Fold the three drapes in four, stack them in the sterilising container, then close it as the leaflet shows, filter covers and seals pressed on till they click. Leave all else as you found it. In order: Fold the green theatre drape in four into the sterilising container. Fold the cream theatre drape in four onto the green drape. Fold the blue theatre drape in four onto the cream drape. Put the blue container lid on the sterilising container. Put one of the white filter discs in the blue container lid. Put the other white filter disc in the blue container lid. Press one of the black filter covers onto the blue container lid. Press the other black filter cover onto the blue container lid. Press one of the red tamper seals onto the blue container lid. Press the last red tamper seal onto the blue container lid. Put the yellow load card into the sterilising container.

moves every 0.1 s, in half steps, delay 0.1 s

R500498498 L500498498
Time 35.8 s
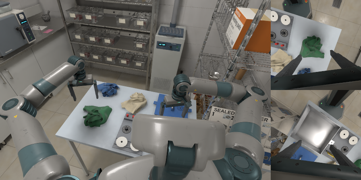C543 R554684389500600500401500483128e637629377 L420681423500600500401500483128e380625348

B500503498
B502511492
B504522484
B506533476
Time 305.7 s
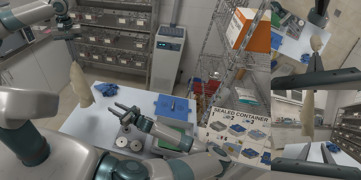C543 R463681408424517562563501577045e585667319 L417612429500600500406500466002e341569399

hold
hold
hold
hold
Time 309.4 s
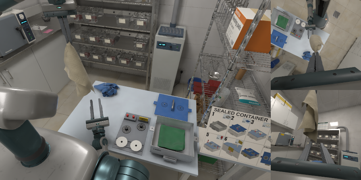C543 R436676417478462590597499524038e474728278 L417587429500600500406501465002e349550388

hold
hold
hold
hold
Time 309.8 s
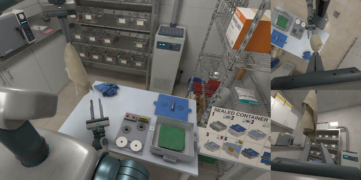C543 R437676417478462590597499524038e474728278 L417587429500600500406500465002e349550388

hold
hold
L502498496
hold
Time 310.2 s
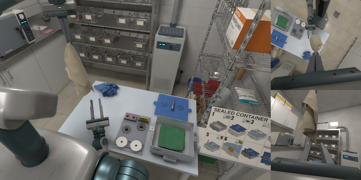C543 R437676417478462590597499524038e474728278 L417587429500600500406500465002e349550388

hold
hold
hold
hold
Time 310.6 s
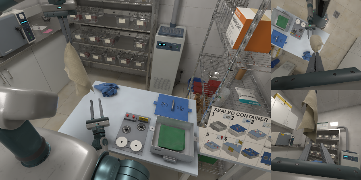C543 R437676417478462590597499524038e474728278 L417587429500600500406500465002e349550388

hold
hold
hold
hold
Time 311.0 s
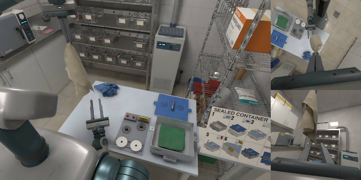C543 R437676417478462590597499524038e474728278 L417587429500600500406500465002e349550388

hold
hold
hold
hold
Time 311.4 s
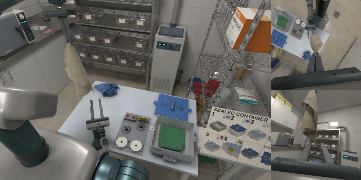C543 R437676417478462590597499524038e474728278 L417587429500600500406500465002e349550388

R497490512
R493484527
R488478539e508500558
R486476544e512500565
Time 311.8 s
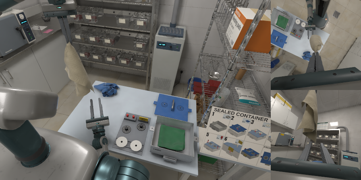C543 R436675418478462590597499524038e474728281 L417587429500600500406501465002e349550388

R486476544e519500571
R486476544e525500574
R486476542e529498576
R486476540e525494570
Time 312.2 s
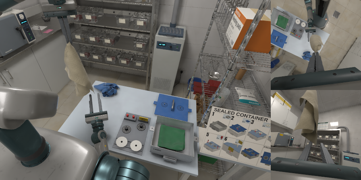C543 R434672426478462590597499524038e476728291 L417587429500600500406500465002e349550388

R491482529e517494551
Re509496531
hold
hold
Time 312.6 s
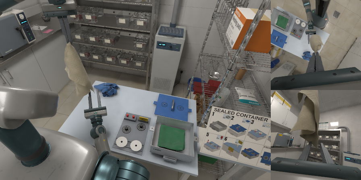C543 R432669432478462590597499524038e479727299 L417587429500600500406500465002e349550388

hold
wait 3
R502498498
R504498498
hold
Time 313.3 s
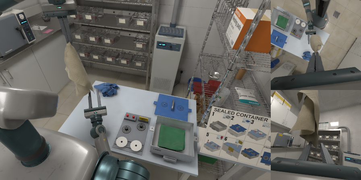C543 R431669432478462590597499524038e480727300 L417587429500600500406500465002e349550388

hold
R502498498500502500493
hold
R502498498500500500493
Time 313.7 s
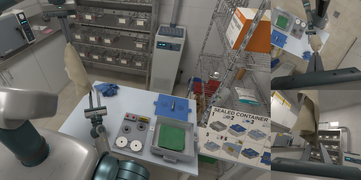C543 R432669432478462590597499523031e480727300 L417587429500600500406500465002e349550388

hold
R502498498500500500493
hold
R500498496500500500493
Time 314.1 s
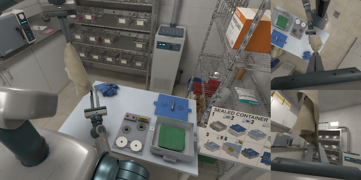C543 R432669432478462590597499523017e480727300 L417587429500600500406500465002e349550388

hold
R502498496500500500497
hold
R502498498500500500497
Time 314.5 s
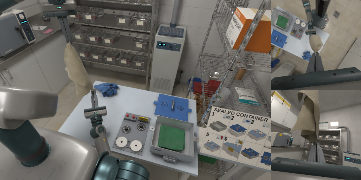C543 R432669432478463590597499523003e480727300 L417587429500600500406500465002e349550388

hold
hold
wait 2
R502498498500500502504
hold
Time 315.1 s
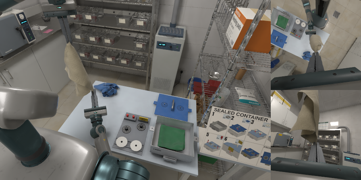C543 R432669432478463590597499523002e480727300 L417587429500600500406500465002e349550388

hold
hold
hold
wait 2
Re513500509
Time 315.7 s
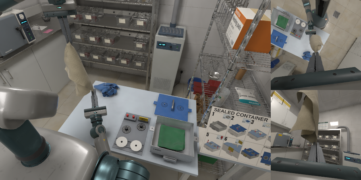C543 R432669432478463590597500523002e479727300 L417587429500600500406500465002e349550388

Re534500519
Re557500533
Re575498545
Re588494554
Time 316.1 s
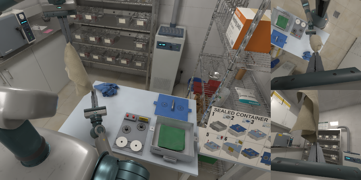C543 R432669432479463590597500523002e483727302 L417587429500600500406501465002e349550388

R502496496e594488561
Re597480569
Re596474573
Re594468577
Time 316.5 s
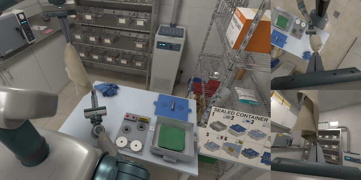C543 R432669432479463590597500523002e497726310 L417587429500600500406500465002e349550388

Re588462580
Re584454582
Re579448585
Re573442585
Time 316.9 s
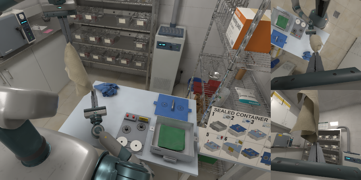C543 R432669432479462590597500523002e511720322 L417587429500600500406500465002e349550388

Re567438586
Re559434587
Re553430585
Re547424586
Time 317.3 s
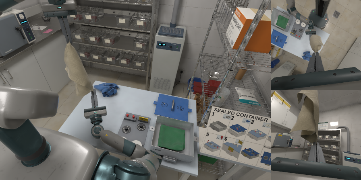C543 R432669432478462590597500523002e522711336 L417587429500600500406500465002e349550388

Re538420585
R502500498
R502498498
hold
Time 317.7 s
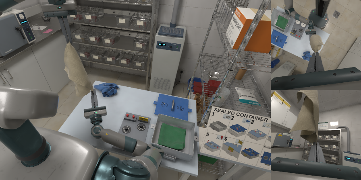C543 R432669432478463590597500523002e525706342 L417587429500600500406500465002e349550388

hold
hold
hold
hold
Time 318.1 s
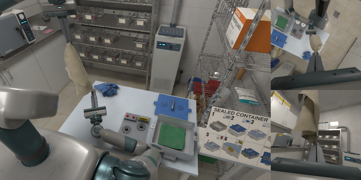C543 R431669431478463590597500523002e525706342 L417587429500600500406500465002e349550388

hold
hold
hold
hold
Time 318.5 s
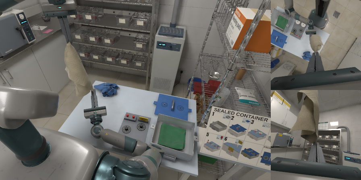C543 R431669432478463590597500523002e525707342 L417587429500600500406500465002e349550388

hold
hold
hold
hold
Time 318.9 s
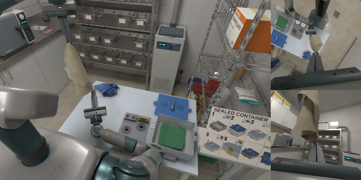C543 R431669431478463590597500523002e525707342 L417587429500600500406500465002e349550388

hold
hold
R502494498 L502494496
R502482498e502480504 L502482496e504486504
